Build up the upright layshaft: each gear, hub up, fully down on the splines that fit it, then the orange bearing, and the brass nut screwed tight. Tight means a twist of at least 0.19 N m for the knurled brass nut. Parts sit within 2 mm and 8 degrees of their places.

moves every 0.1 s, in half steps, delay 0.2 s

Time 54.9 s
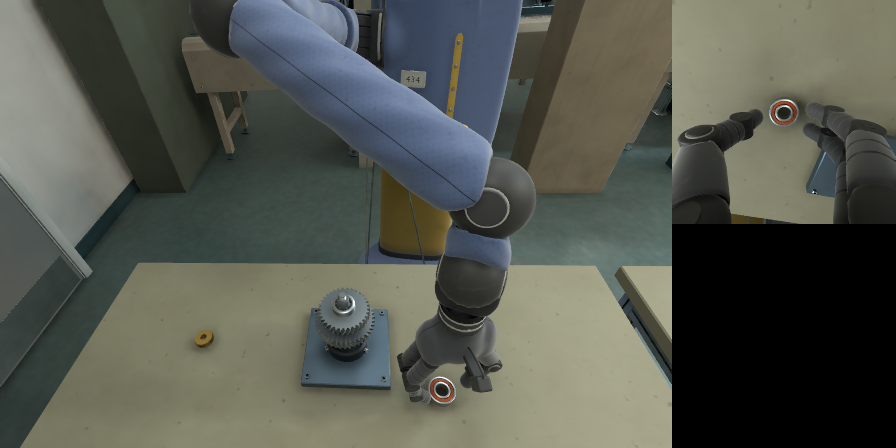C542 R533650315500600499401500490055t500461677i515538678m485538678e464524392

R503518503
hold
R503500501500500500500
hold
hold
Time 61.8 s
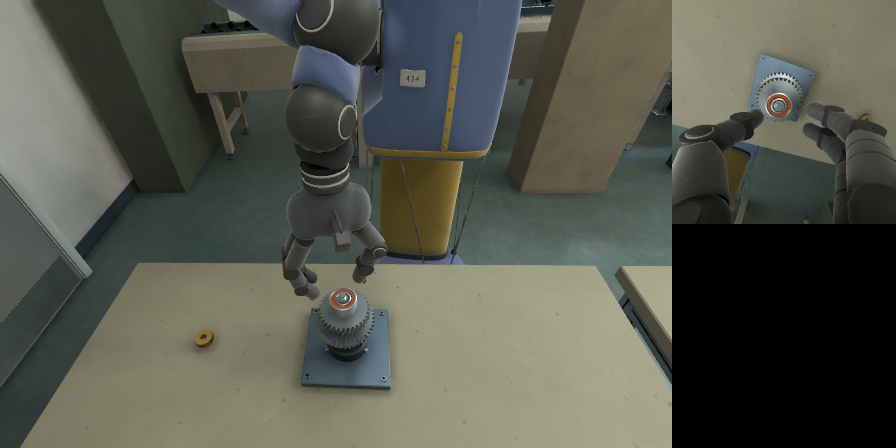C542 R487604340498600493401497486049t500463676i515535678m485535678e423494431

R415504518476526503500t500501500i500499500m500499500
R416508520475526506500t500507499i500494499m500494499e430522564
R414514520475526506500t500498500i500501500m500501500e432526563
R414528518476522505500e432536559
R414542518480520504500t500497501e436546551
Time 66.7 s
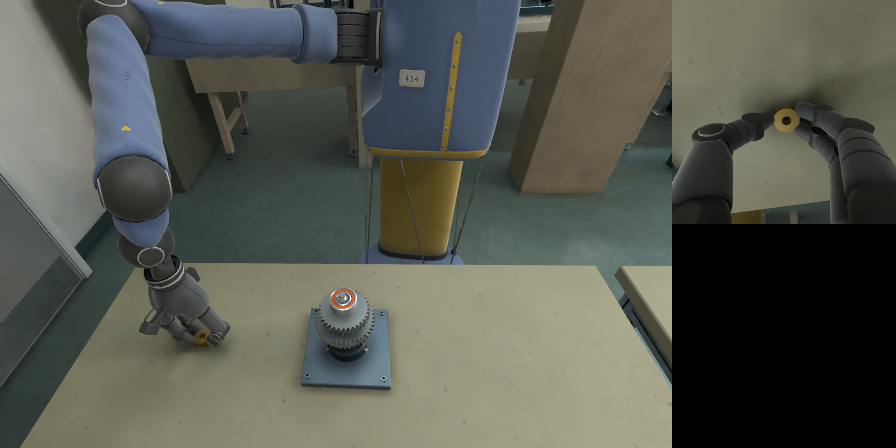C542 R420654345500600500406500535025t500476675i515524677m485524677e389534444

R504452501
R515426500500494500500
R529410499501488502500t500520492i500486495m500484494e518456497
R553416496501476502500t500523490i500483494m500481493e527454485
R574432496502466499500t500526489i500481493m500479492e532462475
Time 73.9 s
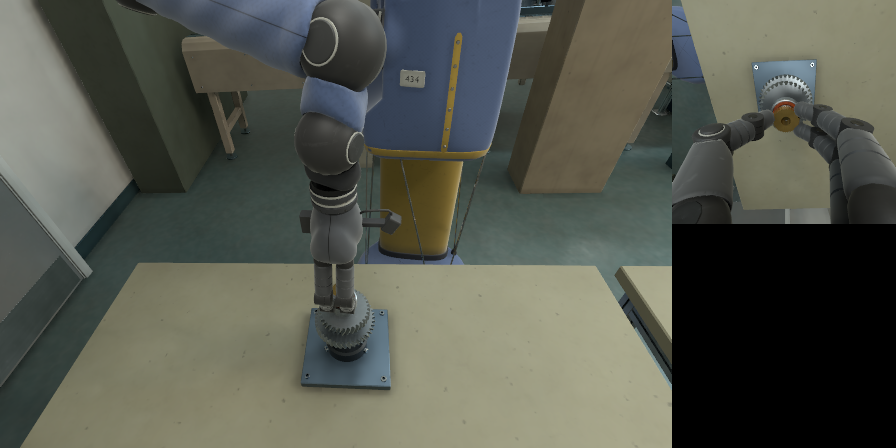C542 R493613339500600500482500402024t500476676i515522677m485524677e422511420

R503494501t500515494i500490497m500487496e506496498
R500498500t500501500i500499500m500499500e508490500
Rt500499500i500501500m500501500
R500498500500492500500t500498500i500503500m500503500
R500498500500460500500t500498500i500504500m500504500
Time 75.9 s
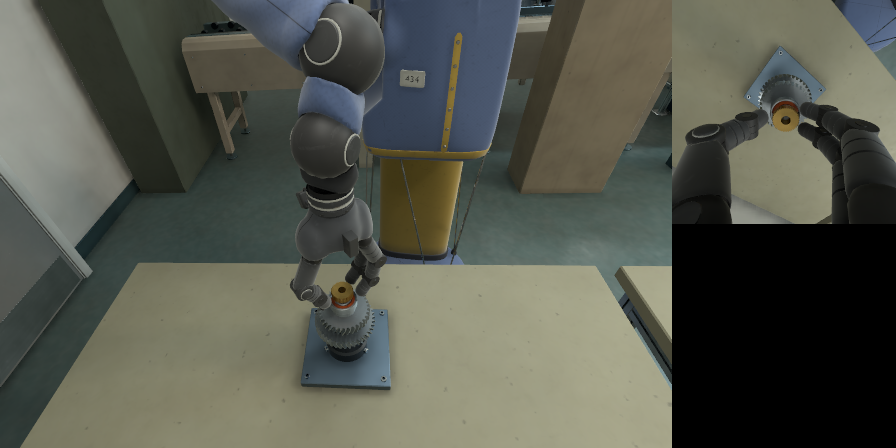C542 R492613338500600500579500561040t500468677i515530678m485531678e432492425

R504498499499400498500
R505496503499402498500e525474505
R503496503498402501500
R503496503498402501500
R503496501500404500500e529476506
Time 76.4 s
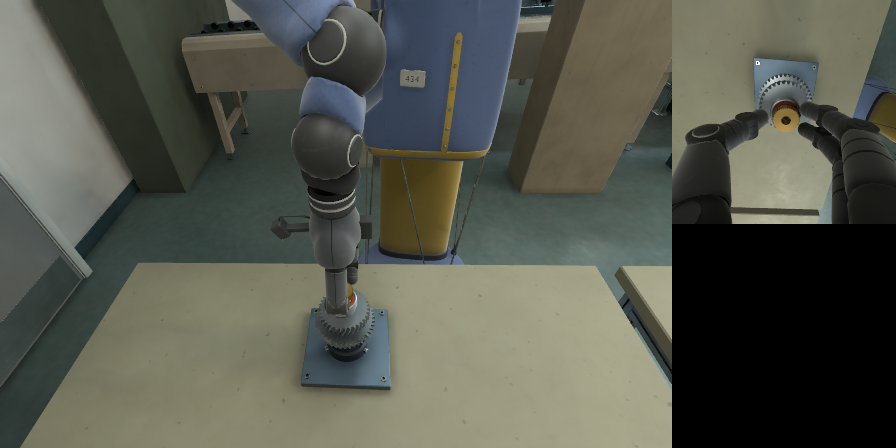C542 R492613338500600500496500600040t500468677i515530678m485531678e439484427

R503498501499402498500
R505498503499400498500e533474504
R503496503500400500500
R503496503500400500500
R503496503499402498500
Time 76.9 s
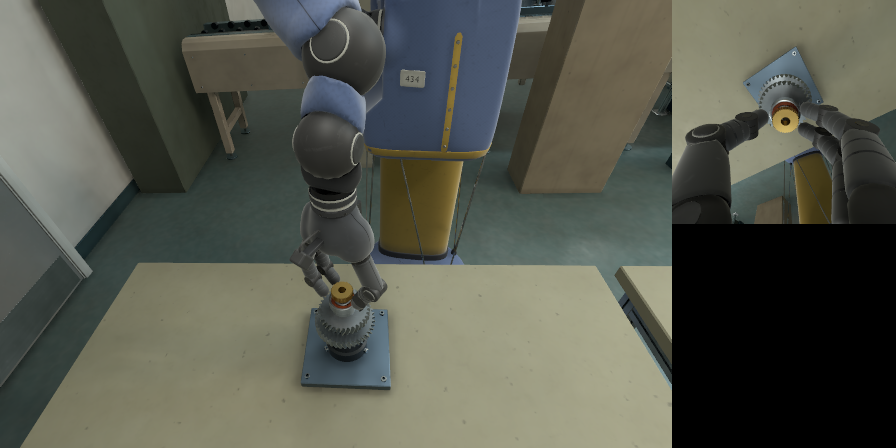C542 R493613338500600500412500547040t500468677i515530678m485531678e450474429

R501498504499414498500t500506500i500495500m500494500e513494500
R501496504500450500500t500513500i500488500m500487500e494508495
Rt500513500i500488500e484516490
Rt500504498i500498499m500498499
R503498501500510500500t500515493i500491496m500491496e482518491
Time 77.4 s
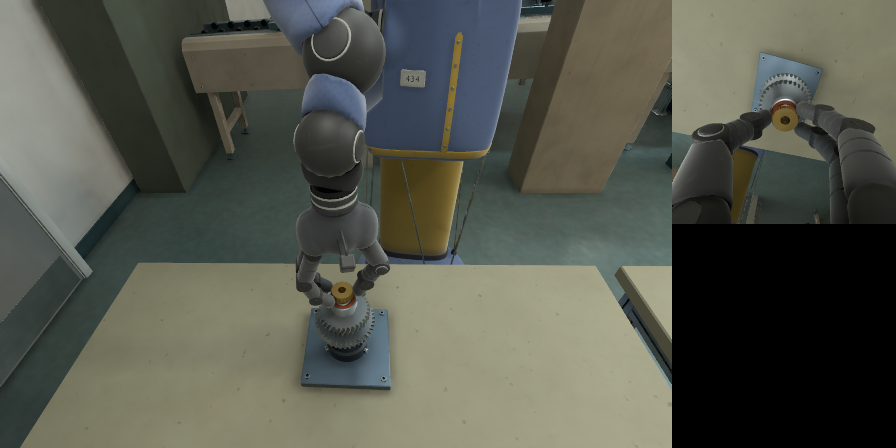C542 R493612338500600500401500489027t500474678i515523679m485523679e452472430

R504500499500546500500t500526487i500483492m500483492e455544485
R502498499498582501500t500529486i500479491m500478491
R500496500499598503500t500529486i500477491m500476490
R502496499501600502500i500478492m500477491
R502494499500600500500
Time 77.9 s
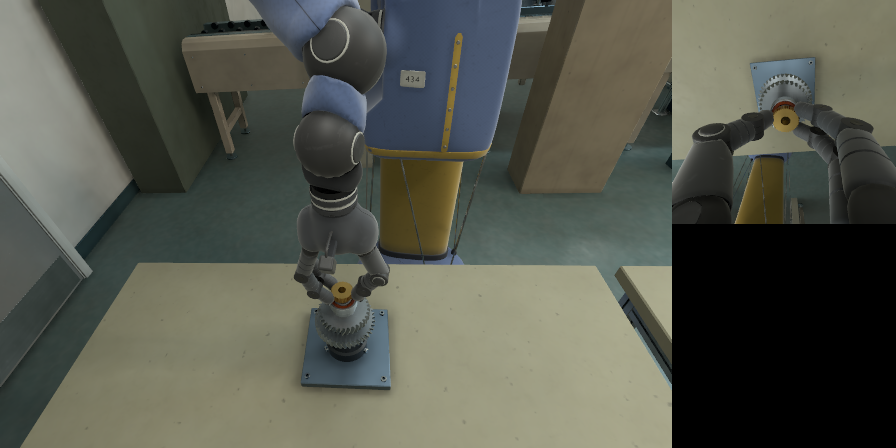C542 R493613338500600500405500530024t500476676i515522677m485523677e445478429

R500494500500598500500t500529487e473534487
R500496500501600502500
R500494500501600502500
R501494502498598501500e476530491
R501496502498596501500
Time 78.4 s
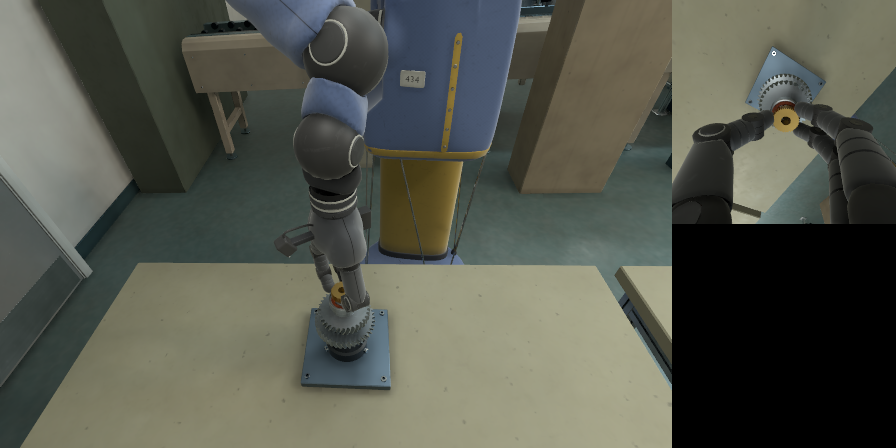C542 R493613338500600500471500596024t500476676i515523677m485523678e437487426

R501496502501598502500
R501494502501600502500e484530488
R501494504500598500500
R501496504500598500500e483528493
R501494504501594502500
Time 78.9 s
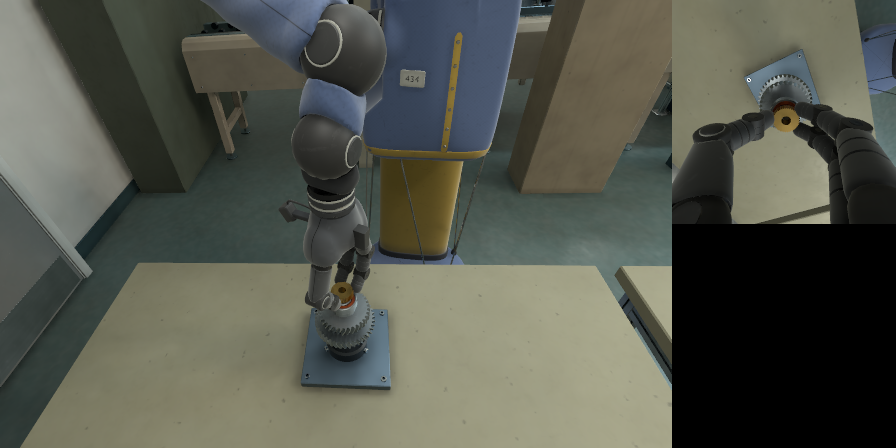C542 R492613338500600500560500580024t500477676i515523678m485523678e430495424

R503494503501594502500
R503496503499594503500e487528492
R503494503499596503500
R505494503500594500500e491524490
R505496503500594500500
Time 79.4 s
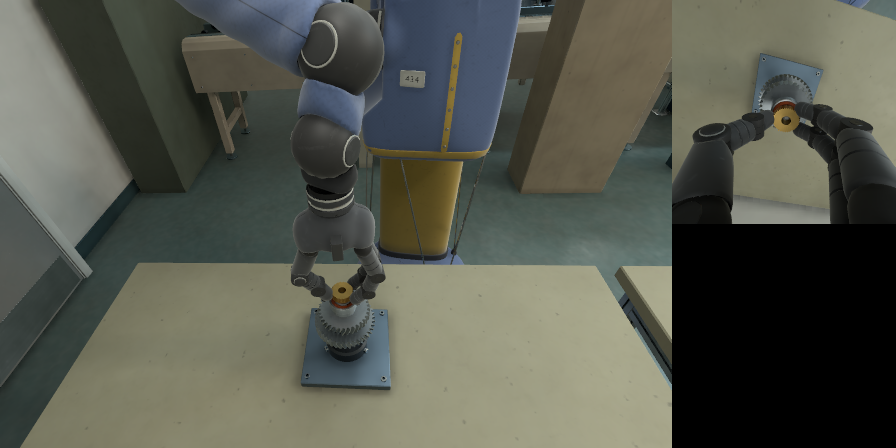C542 R492613339500600500600500501024t500477676i515523678m485523678e426502422

R505494503501594502500
R504494501501594502500e495522491
R504494501500596500500
R504494501500594500500e494520494
R504496501501592502500
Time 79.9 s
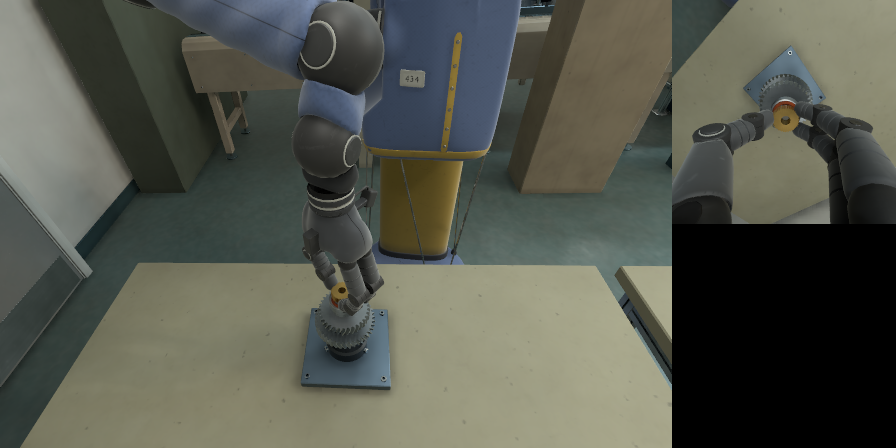C542 R492613339500600500563500422024t500476676i515522678m485523678e423508420

R504494501501590502500
R504494501500584500500e506492500
R504496499500552500500
Re508490500
R502494499500502500500
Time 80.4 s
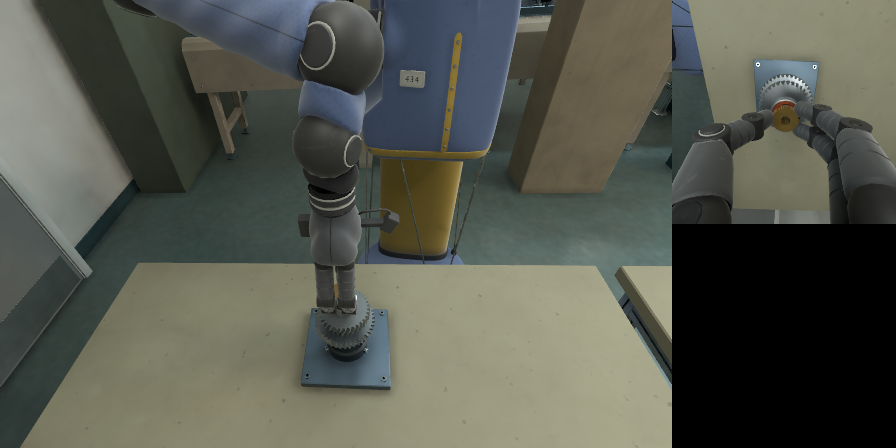C542 R492613339500600500486500401024t500476676i515522678m485523677e422511420

hold
Rt500524490i500482493m500482493
R503496501t500509497i500493498m500493498e504494499
Rt500499500i500501500m500501500e508488500
Rt500498500i500502500m500502500
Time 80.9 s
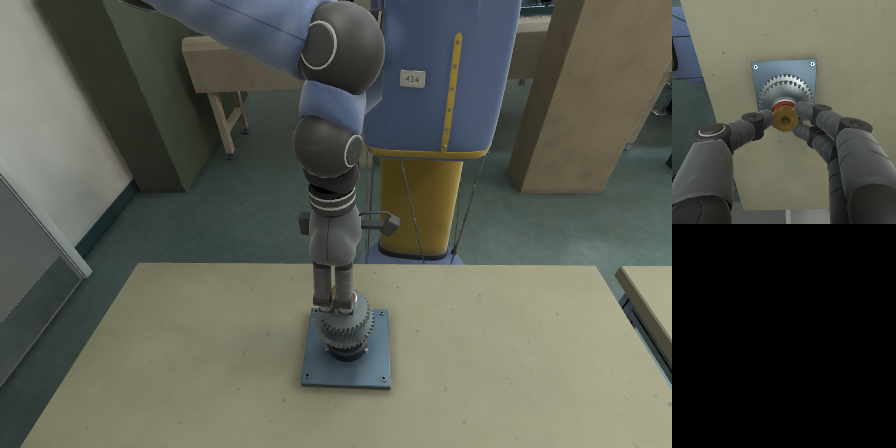C542 R492613339500600500482500402024t500476676i515522678m485523677e423510420

R503498501500494500500t500498500i500503500m500503500
R503498501500462500500t500497500i500504500m500504500
R501498502500426500500t500495500i500506500m500505500e509484503
R501496502500410500500
R501496502500406500500t500498500e510480505
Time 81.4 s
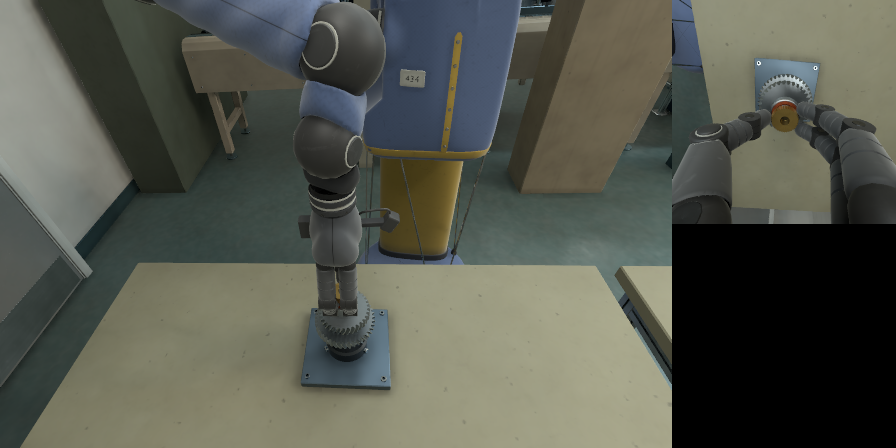C542 R492613339500600500502500400033t500471677i515527678m485527678e424507421

R501496502500406500500
R501498502500406500500e510480505
R503498501500408500500
R503496501499406498500e512480505
R501498502500404500500
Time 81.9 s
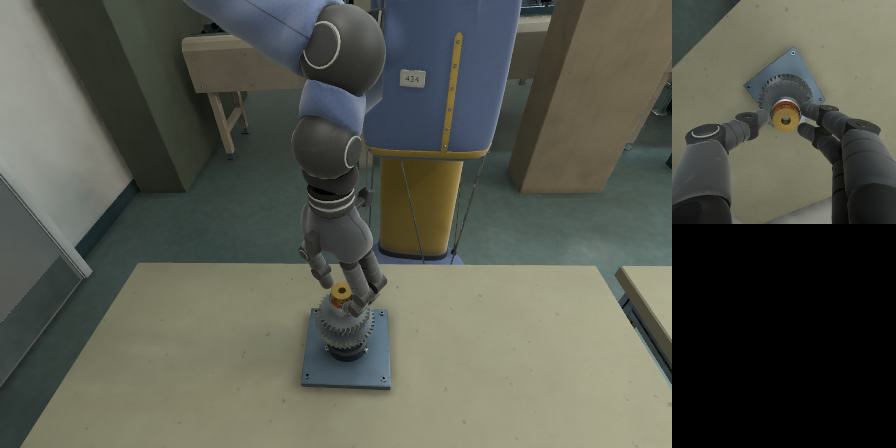C542 R492613339500600500585500447040t500468677i515531678m485530678e428499423

R502496499500404500500e516478503
R504496499499404498500
R503498501500404500500e518478505
R503498501500402500500
R504496501500402500500e523474506
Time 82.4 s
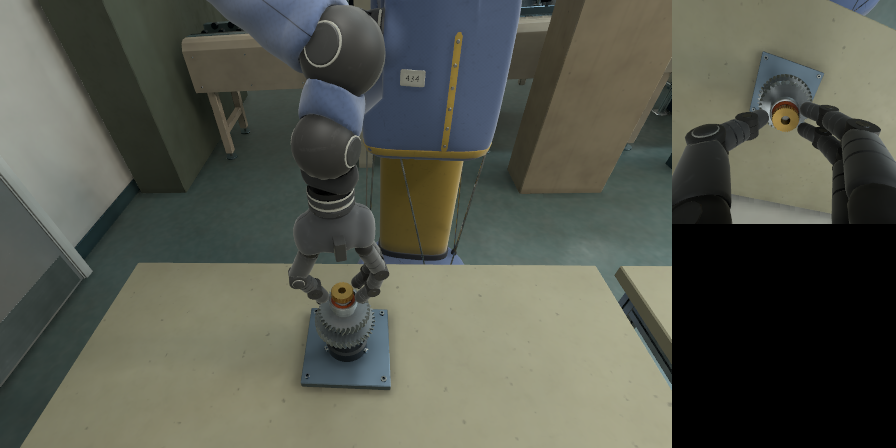C542 R492613338500600500596500528040t500468677i515531678m485530678e431494424

R502496499499400498500
R503496501499402498500e525474505
R503498501500402500500
R504496501498404501500
R504496501499400498500e526476504
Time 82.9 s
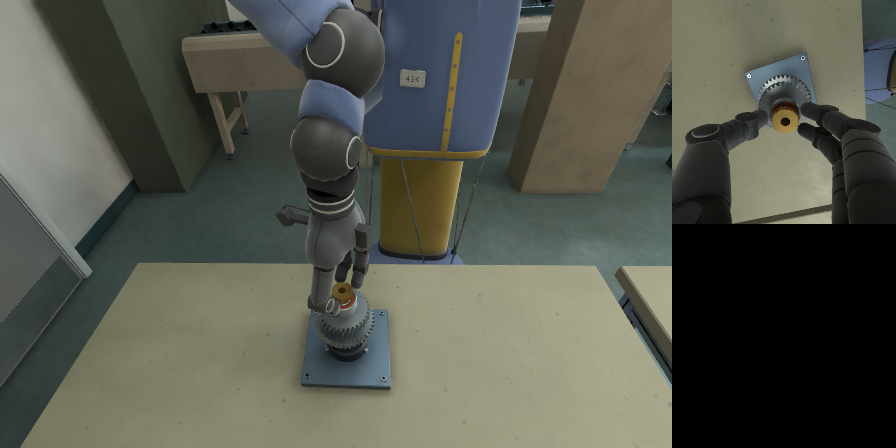C542 R492613338500600501534499594040t500468677i515531678m485530678e438485426

R503496501499400498500
R505496503500402500500
R505496503500402500500e535476504
R505496503499402498500
R503498503499404498500
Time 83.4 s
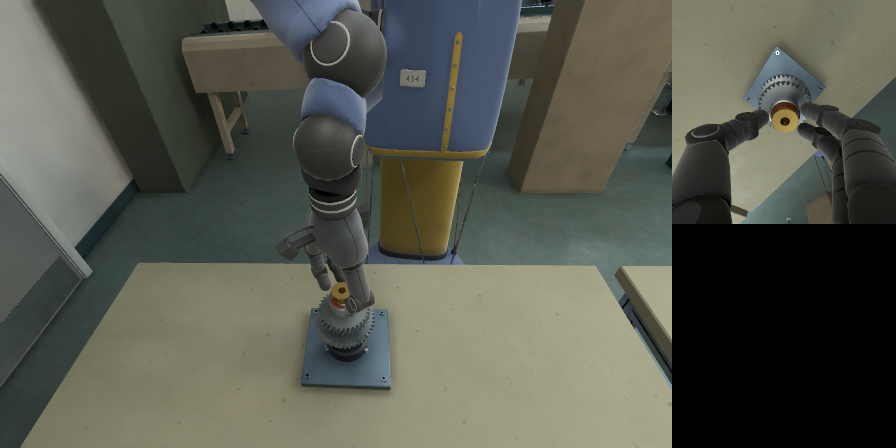C542 R493613338500600501436499577040t500468677i515531678m485530678e449476429

R503498503499406498500
R503498503500408500500e512494498
R503496503500410500500t500503500i500497500m500497500e499502498
R501496502500442500500t500512500i500489500m500489500e490510495
Rt500512500i500489500m500489500
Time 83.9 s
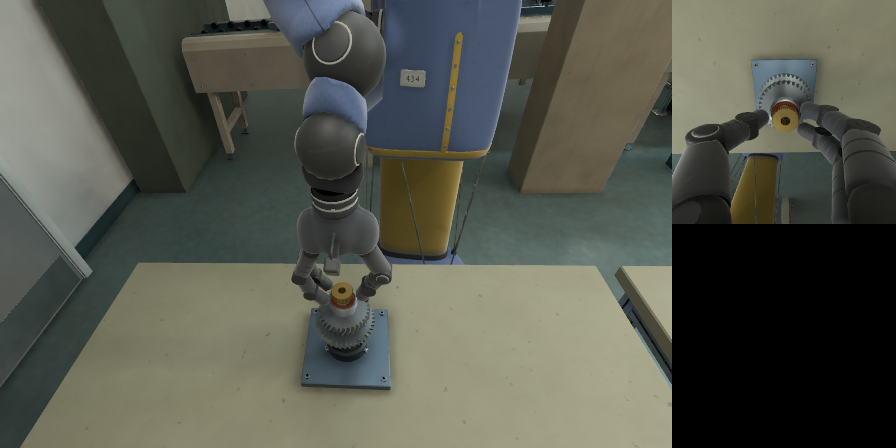C542 R493613338500600500400500506040t500468677i515531678m485530678e454472430

Rt500504500i500497500m500498500e487512493
R503498501500506500500t500510496i500497498m500496498
R503500501500538500500t500521490i500487494m500486494e456540486
R503498501498576501500t500530485i500480491m500478491
R500496500500596500500t500527487
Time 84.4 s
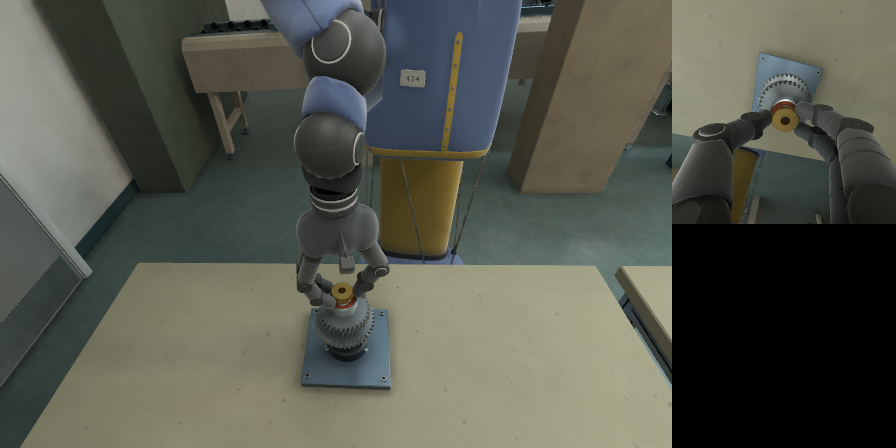C542 R493613338500600500400500494027t500474677i515524678m485524678e451473430

R500496500501600502500t500529487i500479493m500477492
R501496502501600502500i500479493
R501496502501600502500
R501496502501600502500e475532487
R501496502499600503500
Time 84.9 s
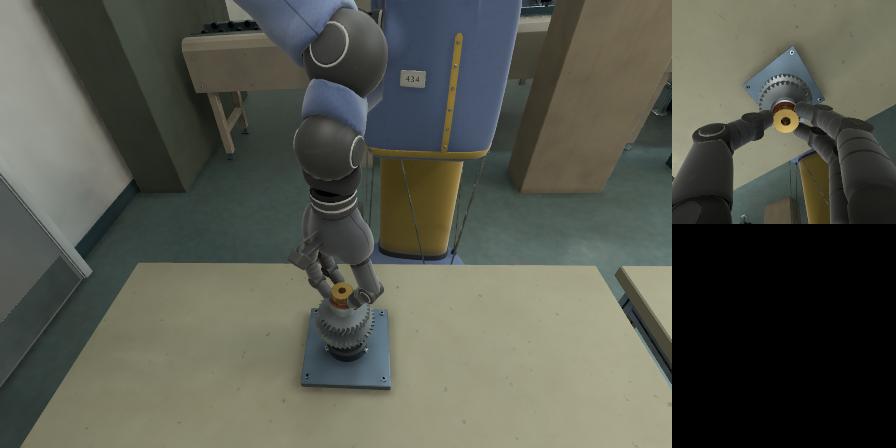C542 R493613338500600500433500575024t500476676i515522677m485523677e439484427

R501496502498598501500e478530490
R501496502500600500500
R501496502500598500500
R501496504501600502500e482532489
R501496504501600502500
